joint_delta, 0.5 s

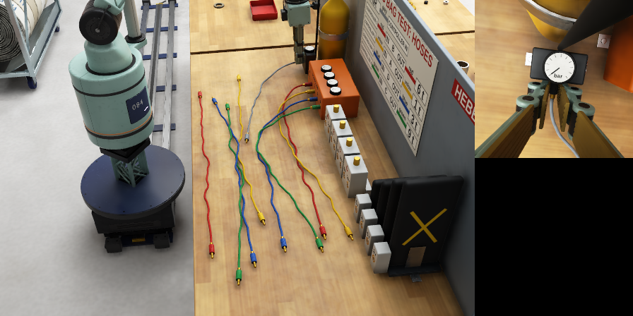R joints -33 36 109 0 30 -2, 657 404 861, 6 3 -100, 58 -82 1, 13. Torso joints 33. Base. Camera 1419 -1261 1895, -41 64 -65, 86 51 -4

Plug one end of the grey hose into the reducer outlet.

R500501498503507497515 B500500500
